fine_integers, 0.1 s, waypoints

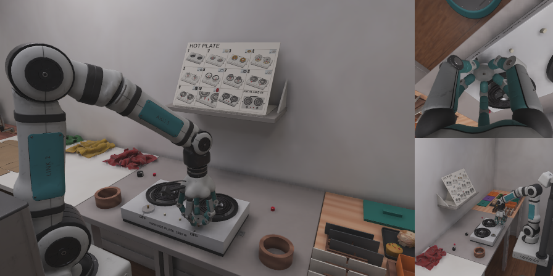R 406 -184 94, 0 -1 -100, 100 -1 0, 38, tips 0 -27 146, 26 -8 146, 16 22 146, -15 22 146, -25 -8 146. Base. Camera -232 -540 609, 84 43 -33, 45 -89 -1
40633,-18369,9364,22289,22065,-29,3803,0,-2725,14638,2615,-847,14622,1572,2172,14637,-1540,2216,14647,-2540,-827,14625,0,0,0

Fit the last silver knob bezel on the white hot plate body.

40599,-18415,9055,22197,22011,-18,2323,0,-2258,14463,2099,-692,14422,1202,1630,14358,-1096,1716,14451,-1940,-727,14325,-2,39,-3
